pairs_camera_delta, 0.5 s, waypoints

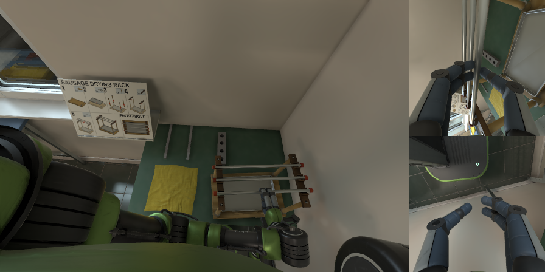R 231 577 908, 1 44 90, 20 -88 43, 16, tips 0 -18 145, 12 16 146, -12 16 146. L 233 225 701, -3 -57 82, 1 82 57, 6, tips 0 12 145, 12 -11 146, -12 -11 146. Base. Camera 1825, 0 -51 -86

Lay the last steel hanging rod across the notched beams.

R: position x=+0 y=+0 z=+0 grip=-1 index index_x=+0 index_y=+0 index_z=+0 middle middle_x=+0 middle_y=+0 middle_z=+0 | L: position x=+0 y=+4 z=+7 rotation rx=+0.0 ry=+0.1 rz=+0.0 grip=+6 thumb thumb_x=+0 thumb_y=+3 thumb_z=+0 index index_x=+0 index_y=-4 index_z=+0 middle middle_x=+0 middle_y=-4 middle_z=+0 | base forward=+0 left=+0 turn_left=+0.0
